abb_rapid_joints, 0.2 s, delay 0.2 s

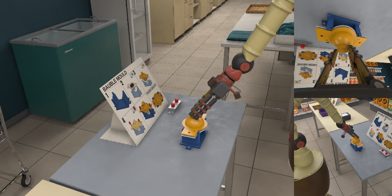R joints -15 -11 63 99 -5 -11 3, 586 154 141, 61 18 -77, -29 96 -1, 38. Torso joints 244. Camera 315 1196 746, 39 -81 -45, -91 -40 -6
MoveAbsJ [-15.0,-10.7,62.9,99.0,-4.6,-11.0,3.0], vmax, fine, tool0;
g_MoveTo 38.3;
Set_torso [244.1];

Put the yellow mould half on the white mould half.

MoveAbsJ [-15.0,-10.2,63.3,98.7,-4.4,-11.6,2.8], vmax, fine, tool0;
g_MoveTo 28.1;
